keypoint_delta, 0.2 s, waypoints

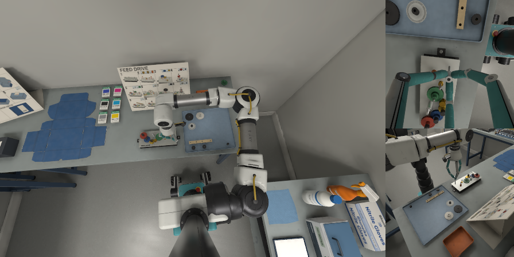R -126 888 285, 0 100 0, -32 0 -95, 9, tips 0 -11 199, 7 5 199, -12 6 199. Base. Camera 1790, 0 93 36, 100 0 0

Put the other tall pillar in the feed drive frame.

R500507499497500491503500509t500507497i491496496m511494496 B500500500
